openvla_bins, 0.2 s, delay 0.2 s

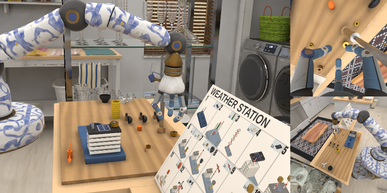R 83 67 1119, -6 94 33, 95 -5 31, 42, tips 0 -29 146, 25 14 146, -25 14 146. Base. Camera 1336, 3 -96 -27

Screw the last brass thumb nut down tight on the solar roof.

132 138 135 130 108 121 74 128 128 128 128 128 128 128 128 128 128 128 128
